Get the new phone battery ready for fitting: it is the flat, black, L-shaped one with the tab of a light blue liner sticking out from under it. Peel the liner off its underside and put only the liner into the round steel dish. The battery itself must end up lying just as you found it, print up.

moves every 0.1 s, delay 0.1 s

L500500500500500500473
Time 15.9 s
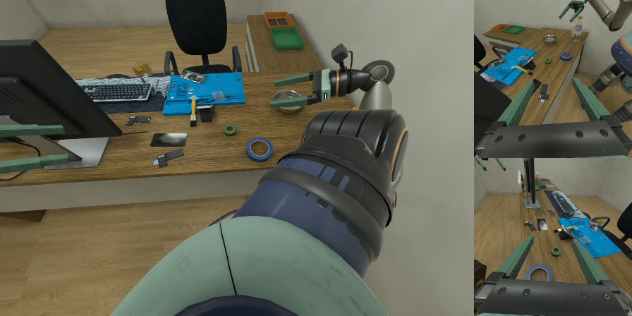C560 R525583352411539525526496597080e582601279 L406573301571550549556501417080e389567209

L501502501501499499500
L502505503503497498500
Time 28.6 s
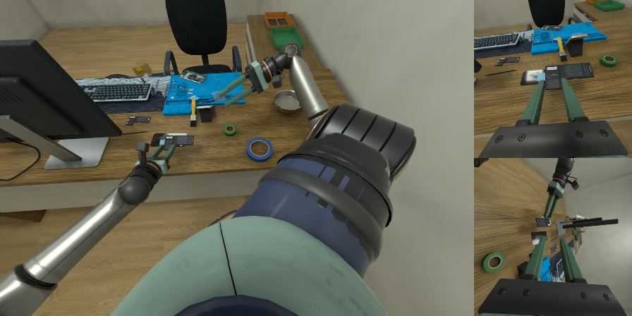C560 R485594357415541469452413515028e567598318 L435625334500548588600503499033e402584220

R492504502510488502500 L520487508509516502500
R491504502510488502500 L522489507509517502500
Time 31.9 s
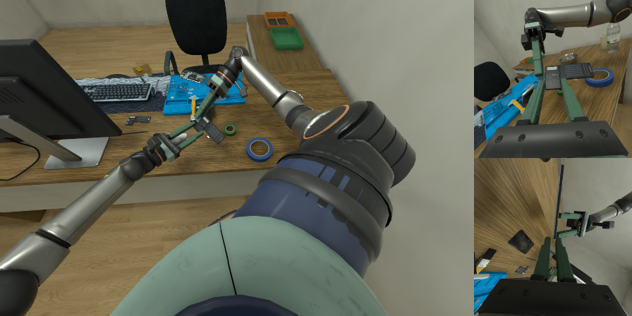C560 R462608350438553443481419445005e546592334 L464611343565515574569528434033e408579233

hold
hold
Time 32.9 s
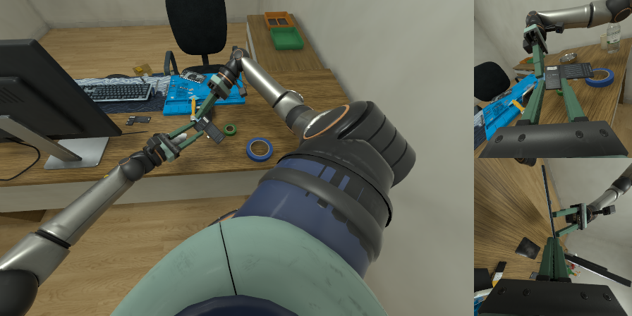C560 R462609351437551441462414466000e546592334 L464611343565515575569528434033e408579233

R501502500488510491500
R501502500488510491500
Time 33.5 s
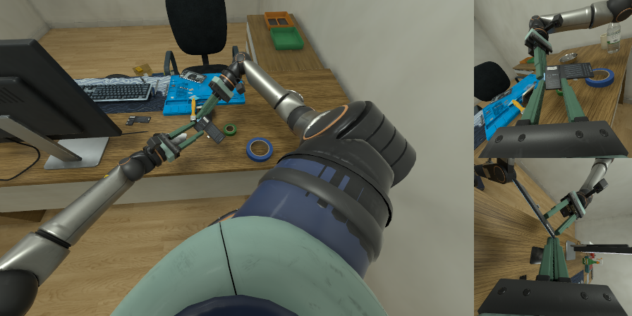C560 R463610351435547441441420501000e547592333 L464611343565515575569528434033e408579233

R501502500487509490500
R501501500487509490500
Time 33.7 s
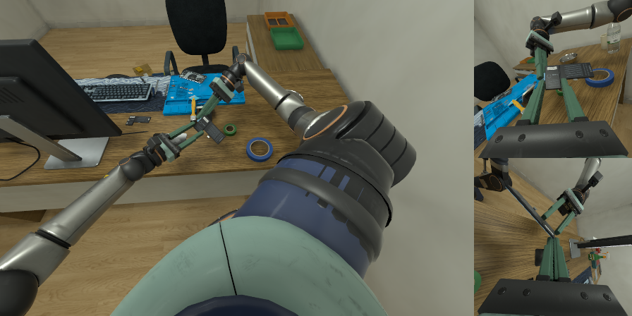C560 R463611351434546441436425513000e548593333 L464611343565515575569528434033e408579233

R501501499488509491500 L501500500500501500500
R501501499488509491500
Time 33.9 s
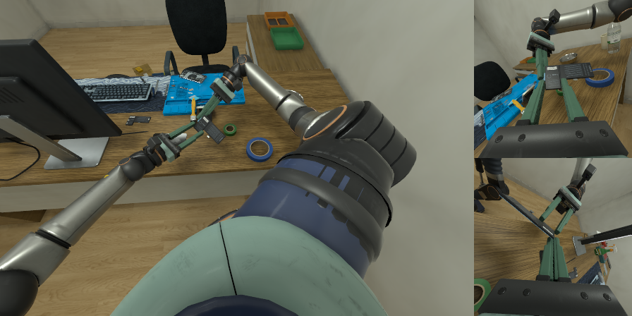C560 R464611351433545441431431525000e548593333 L464611343565515575570528434033e408579233

R501501499487509491500
R501501499487509491500
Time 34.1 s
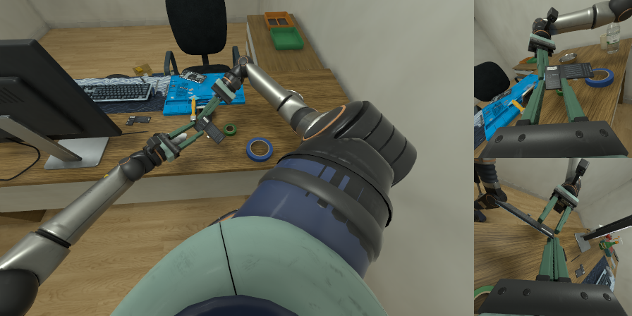C560 R464611351432544441429439536000e550593332 L464611343565515574569528434033e408579233

R501501499488509491500
R501501499487509490500
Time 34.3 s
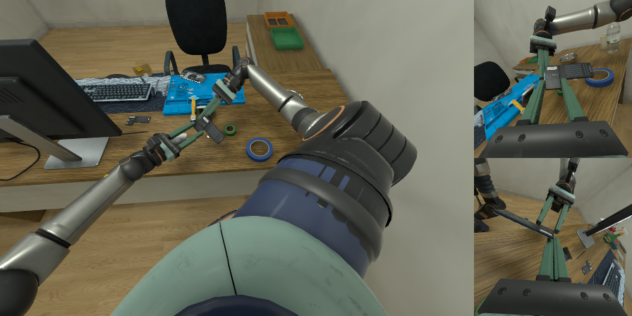C560 R464611351431543442428448546000e551593332 L464611343565515574569528434033e408579233

R501501499487509491500
R501502499490508493500 L500498499
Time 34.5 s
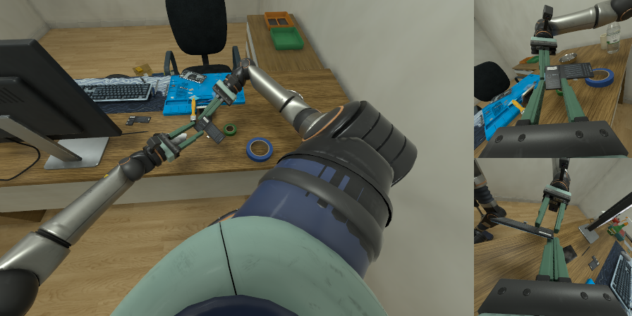C560 R464612351430543442428458556000e552593331 L464611343565515574569528434033e408579233

R502503499493506494500 L499496499
R504506500496503496500 L497494500
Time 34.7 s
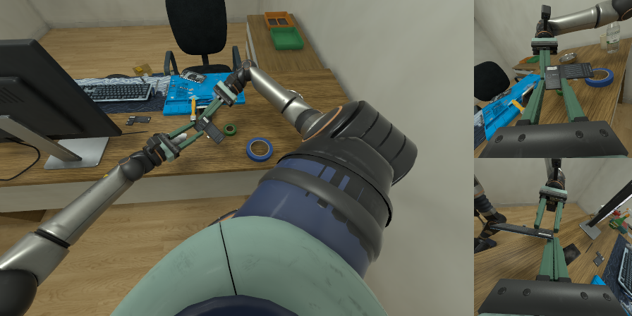C560 R465612350429542443430465562000e553593331 L464611343565515574569528433033e408579233

R506508498 L494493502
R509510495 L490491505
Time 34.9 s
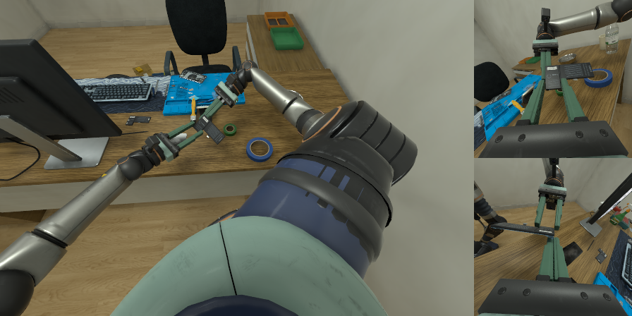C560 R466613351429542444431468565000e554593330 L464610343566515574569528433033e407578233

R512511491 L486489508
R513511490 L486490509e499488507
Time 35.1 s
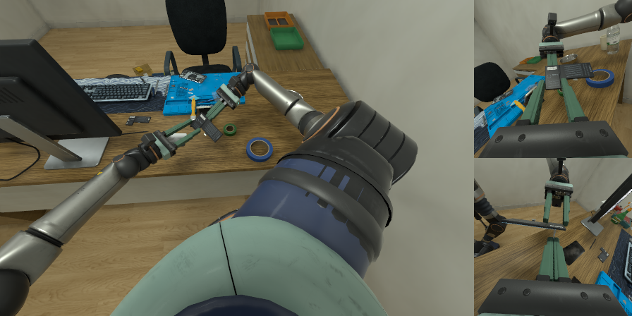C560 R468615349429542444431468565000e555594329 L461608344566515574569528433033e406577233

R514511490 L485489511
R514510489 L486491512
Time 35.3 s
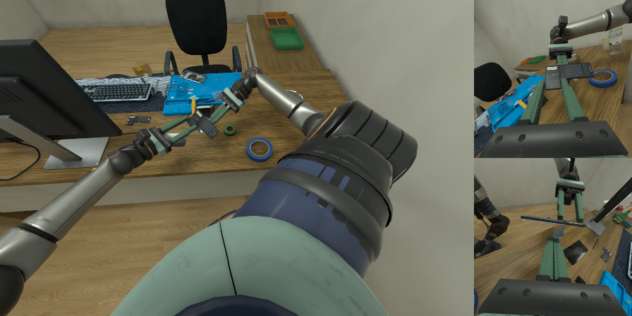C560 R471617347429542444430469565000e558594327 L458605346566515574569528433033e406575234

R514509488 L487493512
R513508487 L487494512
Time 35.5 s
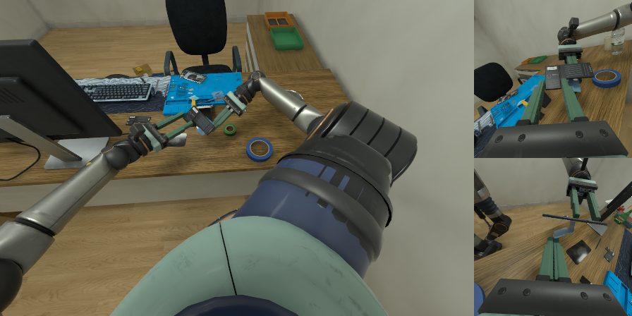C560 R474619345429542444430468564000e562595325 L455604349566515574569528433033e407572236

R513507487 L486493513
R513506487 L487494512
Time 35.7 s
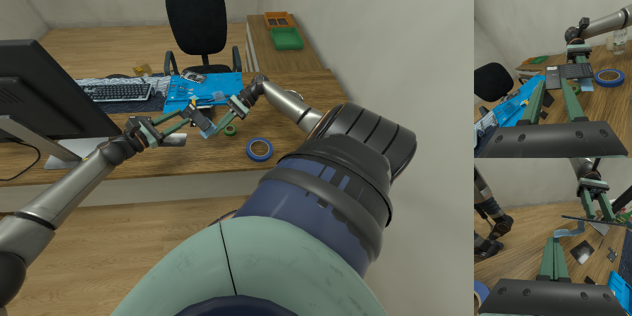C560 R477620342429542444430468564000e565595323 L452602351566515574569529433033e408571238

R512506489 L489495511
R508504492 L491496509
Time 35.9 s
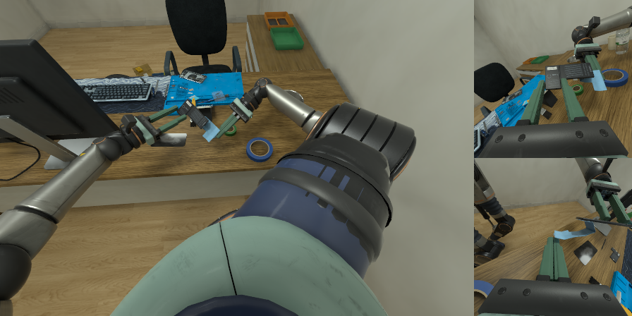C560 R479621340429542444431468564000e568595320 L449601354566515574569529433033e410570241

R505502495 L495498506
R502501497
